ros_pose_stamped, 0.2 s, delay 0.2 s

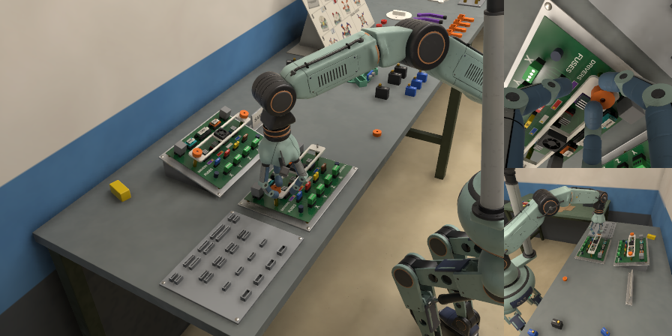R 215 582 66, 0 -6 -100, 91 42 -2, 24, tips 0 -27 147, 26 6 146, -2 7 135. Base. Camera -499 1229 820, 64 -50 -59, -65 -76 -6
pose: {position: {x: 0.2149, y: 0.5823, z: 0.0664}, orientation: {x: 0.538, y: 0.842, z: -0.026, w: 0.019}}
gripper: {position: 0.0243}
thumb: {thumb_x: 0.0000, thumb_y: -0.0266, thumb_z: 0.1468}
index: {index_x: 0.0256, index_y: 0.0059, index_z: 0.1459}
middle: {middle_x: -0.0017, middle_y: 0.0074, middle_z: 0.1347}
base: {forward: 0.0000, left: 0.0000, turn_left: 0.000}

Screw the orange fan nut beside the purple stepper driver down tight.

pose: {position: {x: 0.2188, y: 0.5800, z: 0.0569}, orientation: {x: 0.537, y: 0.843, z: -0.031, w: 0.022}}
gripper: {position: 0.0637}
thumb: {thumb_x: 0.0000, thumb_y: -0.0256, thumb_z: 0.1468}
index: {index_x: 0.0239, index_y: 0.0214, index_z: 0.1464}
middle: {middle_x: -0.0579, middle_y: 0.0255, middle_z: 0.1489}
base: {forward: 0.0001, left: -0.0001, turn_left: -0.001}
